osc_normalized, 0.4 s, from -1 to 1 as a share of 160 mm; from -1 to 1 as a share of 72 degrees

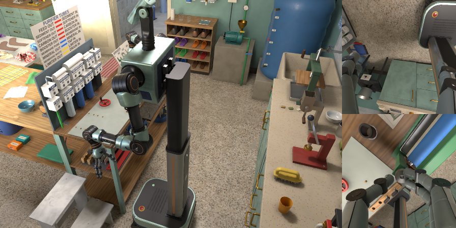R 487 -634 238, 1 -1 -100, -70 -71 0, 17, tips 0 -17 146, 12 15 146, -12 18 147. L 223 313 76, -36 17 -92, -5 -99 -16, 126, tips 0 75 145, 12 -74 147, -12 -74 147. Base. Camera -485 1157 1293, 27 -74 -62, -94 -34 -1

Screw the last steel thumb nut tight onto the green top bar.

[0.007, -0.009, 0.001, 0.002, 0.000, -0.681, 0.60, 0.000, 0.000, 0.000, 0.000, 0.000, 0.000, 0.000, -0.009, 0.004, 0.002, 0.000, 0.000, 0.000, 0.000, 0.000, -1.00, 0.000, 0.000, 0.000, 0.000, 0.000, 0.000, 0.000, 0.000, 0.000, 0.000, 0.000, 0.000]
